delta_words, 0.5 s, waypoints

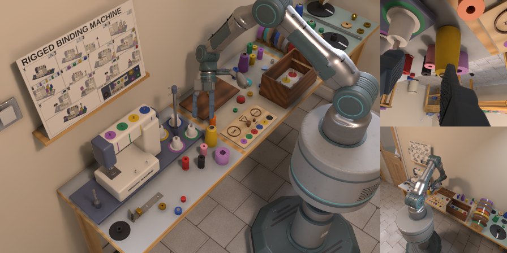R 81 1223 1178, 3 73 -68, 99 -13 -8, 50. Base. Camera 1341, 0 74 68, 100 0 0

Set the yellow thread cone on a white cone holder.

R right 21 up 4 away 3 tipnear 8 ccw 12 tipleft 2 B500500500
